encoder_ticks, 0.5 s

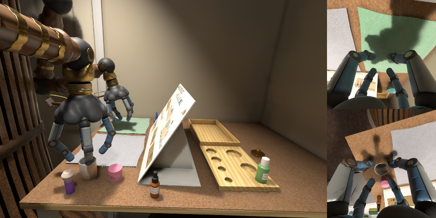R joints 77 70 -135 142 42 -82 54, 321 -250 87, 0 0 -100, 92 39 0, 66, tips 0 -43 179, 43 0 179, 0 43 179, -43 0 179. L joints -13 -24 -7 137 -7 -97 -31, 393 140 66, 28 -1 -96, -64 74 -19, 52, tips 0 36 179, 36 0 179, 0 -36 179, -35 0 179. Torso joints 591. Base. Camera 484 -701 349, 14 95 -27, 99 -14 4
2928,2843,509,3661,2523,1114,2658,66,0,-43,179,43,0,179,0,43,179,-43,0,179,1906,1770,1968,3605,1964,945,1691,52,0,36,179,36,0,179,0,-36,179,-35,0,179,591,0,0,2048

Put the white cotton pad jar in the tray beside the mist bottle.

2927,2816,467,3605,2481,1151,2646,61,0,-40,179,39,0,179,0,39,179,-40,0,179,1906,1770,1968,3605,1964,945,1691,52,0,36,179,36,0,179,0,-36,179,-36,0,179,591,0,0,2048
